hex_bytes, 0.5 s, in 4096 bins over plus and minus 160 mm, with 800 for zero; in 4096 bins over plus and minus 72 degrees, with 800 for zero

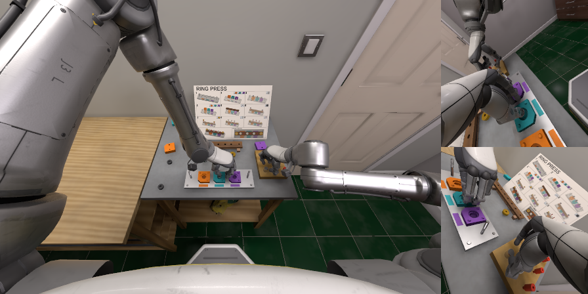R 204 553 350, 0 100 0, -50 0 86, 15, tips 16 29 122, 17 73 124, 7 47 80, -11 44 71. L 10 558 319, -2 100 1, -100 -2 0, 14, tips 16 -36 134, 25 -67 136, 7 -67 135, -11 -43 71. Base. Head 0 50. Camera 607, 0 76 64, 100 0 0

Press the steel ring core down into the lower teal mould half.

8028128E77FD7F07FFE3B80F82C7FD80E7CE8018008008008008008007FC7EB6D3800800800C62800800800800800800800800800800800800800800800800800
